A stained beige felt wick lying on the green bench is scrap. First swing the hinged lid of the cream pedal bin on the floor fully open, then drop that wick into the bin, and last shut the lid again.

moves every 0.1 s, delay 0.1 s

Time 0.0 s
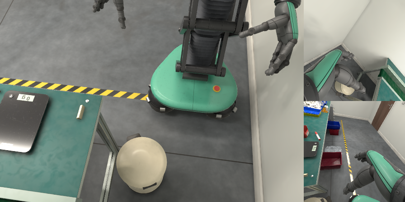C565 R465643389477592469421501561096t515488623i521606624m504606625r487607622l472604602e441556430 L567624340423541452438466571096t515512623i521394624m504394625r487393622l472396602e640644430

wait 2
R501503503501502497500
R503508506502506494500
R505514510503510489500e497506508
R509518512504514485500e495510512
R515521514504518480500e494514517
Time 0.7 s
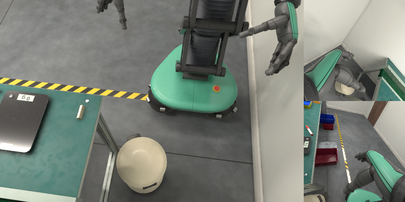C565 R467647392484595474427507568096t515488623i521606624m504606625r487607622l472604602e440558432 L567624340422541452438466571096t515512623i521394624m504394625r487393622l472396602e640644430

R522523515505521475500e494518520
R529523512504525471500e494522523
R537521507503529466500e495526527
R544517499501534463500e496530528
R548510488500537460500e498533529
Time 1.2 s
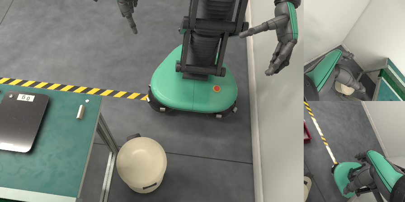C565 R482658398522595479471527592096t515488623i521606624m504606625r487607622l472604602e437567442 L567624340422541452438466571096t515512623i521394624m504394625r487393622l472396602e640644430

R548503476499541458500e501537528
R543494462498545457500e504541529
R533488450497548457500e508546529
R519483440497550458500e512548527
R502484436499552459500e515547524
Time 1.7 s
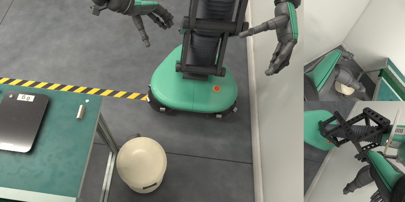C565 R504655376553560440568512572096t515488623i521606624m504606625r487607622l472604602e439589458 L567624340423541452438466571096t515512623i521394624m504394625r487393622l472396602e640644430

R485488436502553460500e518545520
R471498441505552461500e522546518
R461508448508550463500e525544515
R457521459512547465500e527542512
R457532469515544467500e528539509
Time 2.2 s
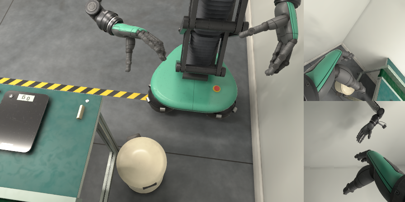C565 R489655347518545412587452493096t515488623i521606624m504606625r487607622l472604602e449611466 L567624340422541452438466571096t515512623i521394624m504394625r487393622l472396602e640643430

R463542479517539468500e528536507
R471547488518534470500e528533504
R481550496518529473500e527529503
R490548500517524475500e526524501
R498545503515519478500e523520500
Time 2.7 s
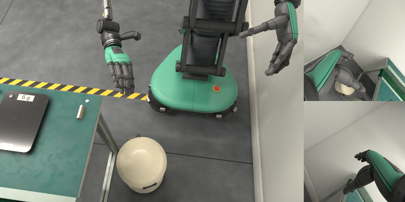C565 R475679342500568426535431436096t515488623i521606624m504606625r487607622l472604602e462626467 L567624340423541452438466571096t515512623i521394624m504394625r487393622l472396602e640644430

R503538504513514482500e519516499
R506530505511510486500e515513499
R506520503507507490500e511509500
R504512502504504494500
hold
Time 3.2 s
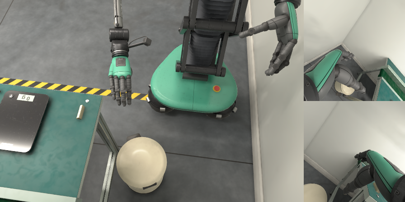C565 R477694344505578438507438422096t515488623i521606624m504606625r487607622l472604602e469632467 L567624340423541452438466571096t515512623i521394624m504394625r487393622l472396602e640644429

hold
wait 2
R500500500
R500502500 L500502500e496503504
R500506500e501506500 L500506500e489509509
R500511501e502511501 L500511500e485516511
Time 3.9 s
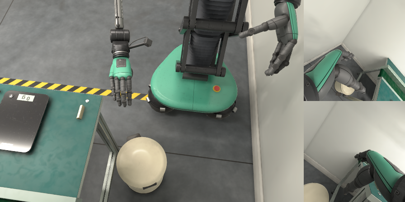C565 R477695344505579438507438422096t515488623i521606624m504606625r487607622l472604602e469633466 L567625340422541452438466571096t515512623i521394624m504394625r487393622l472396602e639645431

R500516501501501500500e501516501 L500516500e484521511
R500520500e500520501 L500520500e484525510
R500523500e500523500 L500523499e485527510
R500527500e501524499 L500528499501500500500e488526510
R500527500e501523498 L500531499502500500500e493524508
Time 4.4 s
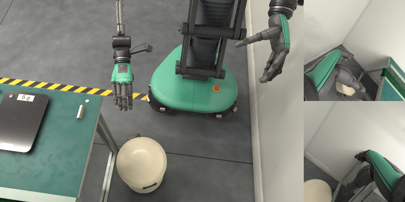C565 R477706345505579439506439421096t515488623i521606624m504606625r487607622l472604602e469643466 L567636340422541452438466571096t515512623i521394624m504394625r487393622l472396602e631657437

R500526500e501523498 L500534498502500500500e498522505
R500523500e500522499 L500533498502500500500e500523502
R500522500e500522500 L500532498503500500500e500523500
R500522500e500522500 L500532498503500499500e499523499
R500521500e500521500 L500531498503500499500e499523499
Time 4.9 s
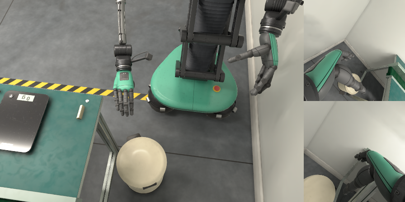C565 R477719345505579439507439421096t515488623i521606624m504606625r487607622l472604602e470654466 L567654339423544454438463569096t515512623i521394624m504394625r487393622l472396602e631669438

R500521500e500521500 L500531499503500500500e500523499
R500522500e500521500 L500533499503500500500e500523500
R501522501e500522500 L500534499503500500500e500523500
R500523501e500522500 L499536499503500499500e500523500
R500522500501500499500e500522500 L499535499503500499500e500523499
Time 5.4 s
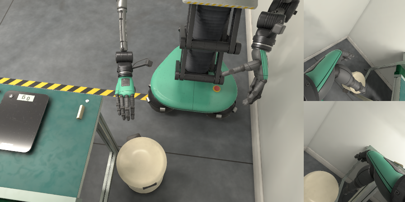C565 R477730345505579439507439421096t515488623i521606624m504606625r487607622l472604602e470665466 L567671338423546456438459567096t515512623i521394624m504394625r487393622l472396602e631680438

R500523500e500522499 L500538499504500499500e500523500
R500522500e500522500 L500536498504500500500e499523500
R500521500e500521500 L500536499504500500500e499523500
R500521500e500521500 L500537499504500500500e500523500
R500521500e500521500 L500537500504500499500e500523500
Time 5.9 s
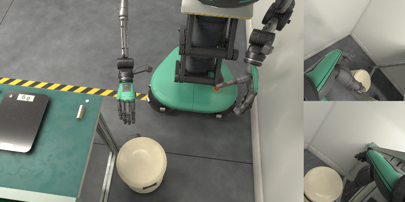C565 R477740345505580440506440420096t515488623i521606624m504606625r487607622l472604602e470674465 L567688338423550459437456564096t515512623i521394624m504394625r487393622l472396602e631690438

R501520500e500521500 L500535500504500499500e500523500
R500520500e500521500 L500535500504500499500e500523500
R500521500e500521499 L500538500504500500500e500523501
R500522500e500521500 L500539501504500500500e500524501
R500521500e500522500 L500540501504500499500e500524501
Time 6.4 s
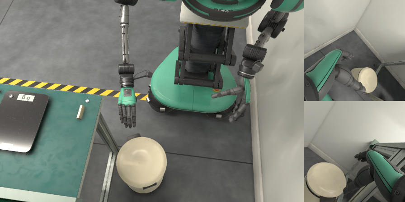C565 R477751345505580440506440420096t515488623i521606624m504606625r487607622l472604602e470684465 L567707338424553463437452561096t515512623i521394624m504394625r487393622l472396602e630701438

R500521500e500521500 L500540501505500499500e500524500
R500519500e500520500 L500539501505500499500e500523500
R500519499e500520500 L501538502504500500500e500523500
R500519499499500500500e500521500 L501540503504500500500e500524501
R500518499e500521500 L501538503505500499500e500526499
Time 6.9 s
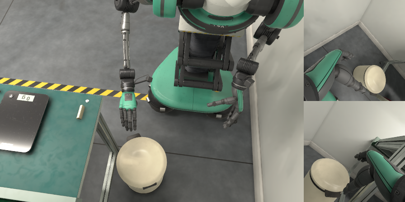C565 R477761345505580440506440420096t515488623i521606624m504606625r487607622l472604602e470695465 L567727339424556467437448557096t515512623i521394624m504394625r487393622l472396602e630713438

R500514499e500519502 L500531502504500499500e499525497
R500509499e500513501 L500522501503500500500e499518498
R500505500499500500500e501508501 L500514501e499510500
R500500499 Le500502500
hold
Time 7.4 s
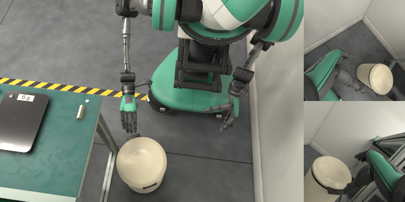C565 R477766344505579439506439421096t515488623i521606624m504606625r487607622l472604602e470702466 L567739339424558470436445554096t515512623i521394624m504394625r487393622l472396602e630723438

R500500500
hold
hold
R498512500497500500500t500501500i500499500m500499500r500499500l500499500
R495524500494500500500t500506501i500494501m500493500r500493500l500495503
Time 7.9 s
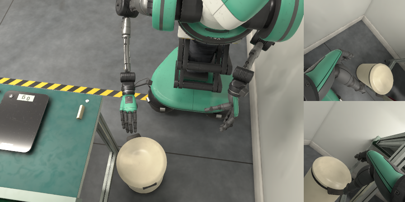C565 R477767344505578438506437422096t515488623i521605624m504606625r487607622l472604602e470703465 L567740340424558470436445554096t515512623i521394624m504394625r487393622l472396602e630723438

R491540500490501500500t500511501i500489501m500488500r500488500l500492504
R489550499487501499500t500515501i500486501m500488500r500488500 L500501500
R490556494486501499500t500512500i500488500m500488500r500488500l501493503
R492552488488501500500t500509501i500496501m500498500r500494500l500494502
R498540483493501500500t500501500i500500499m500499500r500499500l500494502
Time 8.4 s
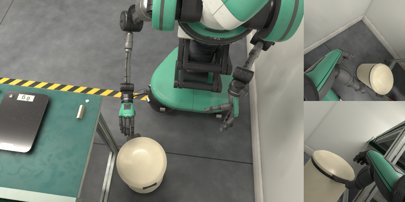C565 R473788342505564424505423436071t515504624i521589626m504591625r488591622l472595607e474714454 L567740340424558470436445554096t515512623i521394624m504394625r487393622l472396602e630723438

R502526480t500505500i500498500m500499500r500499500
R504514481t501517499i500491500m500494500
R504506484t500500499i500499500m500498500r500498500
R502502491t500495500i500501500m500498500
hold
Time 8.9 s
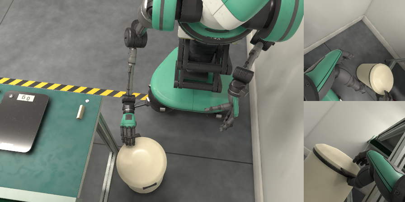C565 R474797332505561421504421439062t515510624i521587626m504588625r488589622l472590608e479724437 L567740340424558470436445554096t515512623i521394624m504394625r487393622l472396602e630723438

Rt500495500
hold
hold
R501493501
R501485501501499500500
R501476499503499500500t500501500
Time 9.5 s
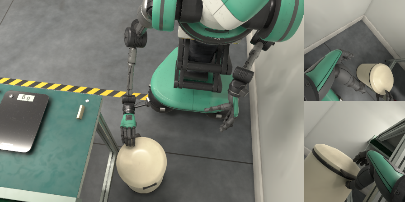C565 R475796333505562422504421438067t515505624i521588626m504588625r488589622l472590608e479723438 L567740340424558470436445554096t515512623i521394624m504394625r487393622l472396602e630723438

R501470496504499501500t500501500
R504459491506499501500
R506450486507498501500
R509446480508497500500t500503501
R511446475508497500500t501505501
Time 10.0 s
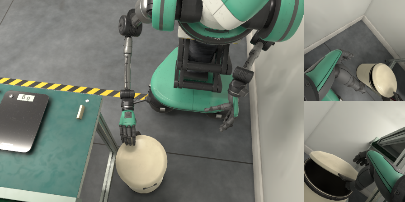C565 R477774328506571429507429430070t514502624i521588626m504588625r488589622l472590608e471715450 L567740340424558470436445554096t515512623i521394624m504394625r487393622l472396602e630723438

R513449469509497501500
R514452465509497501500t502505501
R515456462509498501500t502504500
R516460459509498501500
R518464456509497501500t501503500
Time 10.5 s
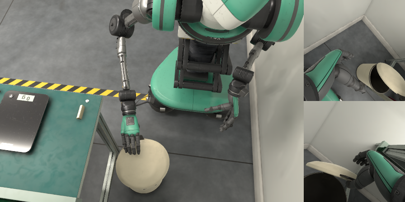C565 R484752311508581442512442420066t515506625i521588626m504588625r488589622l472590608e462713439 L567740340424558470436445554096t515512623i521394624m504394625r487393622l472396602e630723438

R518468453508497501500
R519474450509498502500
R520479448509498502500t501502500
R520484447509498502500
R519489448508497501500t501501500
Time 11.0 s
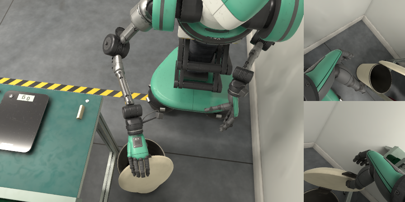C565 R493740289508589455516454413065t515507625i521588626m504588625r488589622l472590608e459713415 L567740340425558470436445554096t515512623i521394624m504394625r487393622l472396602e630723438

R518493453507497501500
R515496461505498501500
R510499472503499501500t501500500
R507500481502500501500t500499500
R505500486502500501500
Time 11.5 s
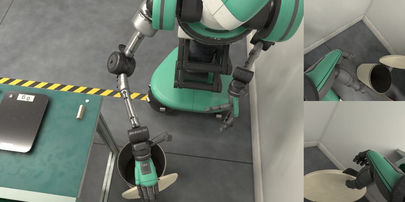C565 R501739269508594466520465409065t516507625i521588626m504588625r488589622l472590608e468710388 L567740340424558470436445554096t515512623i521394624m504394625r487393622l472396602e630723438

R504499489
R501493496t499500500
R499486502
R497474505t500505500
R498466506t500505500
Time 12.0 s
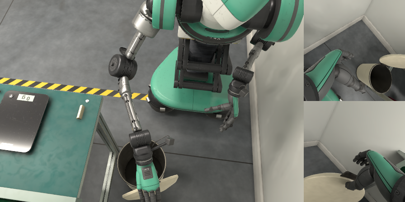C565 R502733267507594467521466408068t515505624i521588626m504588625r488589622l472590608e468708385 L567740340424558470436445554096t515512623i521394624m504394625r487393622l472396602e630723438

R499469504t500502500
R499478502
R499489501t500499500
hold
hold
